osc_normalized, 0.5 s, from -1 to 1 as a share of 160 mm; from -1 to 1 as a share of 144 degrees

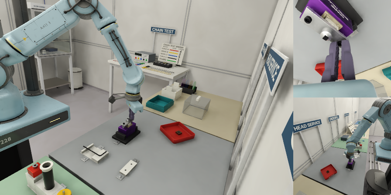R 428 357 94, 1 0 -100, -84 54 -1, 6. Camera 824 -240 498, -44 81 -39, 85 51 10

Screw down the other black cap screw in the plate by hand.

[0.024, 0.011, 0.000, 0.003, 0.002, -0.411, 1.00]
